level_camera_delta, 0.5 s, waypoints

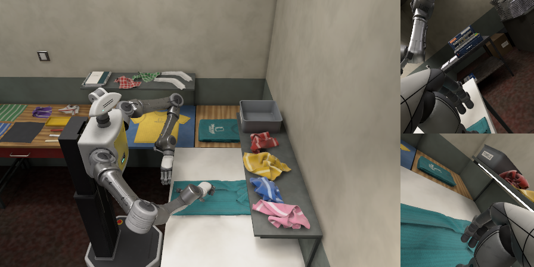R 30 1298 1139, 16 97 19, 53 -25 81, 36, tips 14 25 134, 24 77 136, 6 77 135, -11 77 131. L -206 1330 1285, 0 95 -30, 0 30 95, 36, tips 14 -25 134, 25 -77 135, 6 -77 135, -11 -77 132. Base. Camera 1485, 0 61 80, 100 0 0

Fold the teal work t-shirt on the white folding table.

R347576525481450509501t500500500i500500500m500500500r500500500 L537556583523501500500t500500500i500500500m500500500r500500500 B500500500
